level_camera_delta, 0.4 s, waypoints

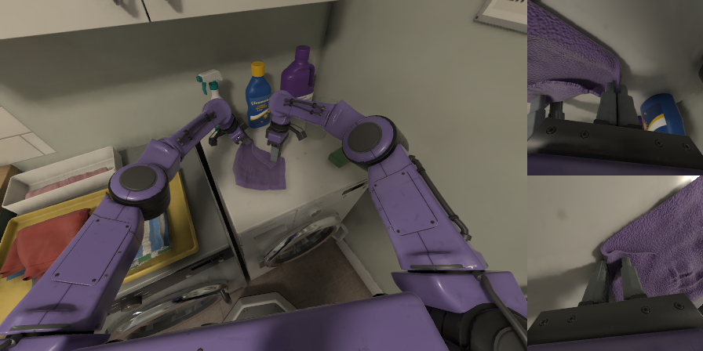R 48 546 523, -7 99 -14, -42 -16 -89, 22. L -68 527 596, 39 85 35, -42 -17 89, 6. Base. Head -8 52. Camera 565, 0 79 61, 100 0 0

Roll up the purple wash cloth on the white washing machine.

R497500494494500503489 L500500500500500500501 B500500500 E501500
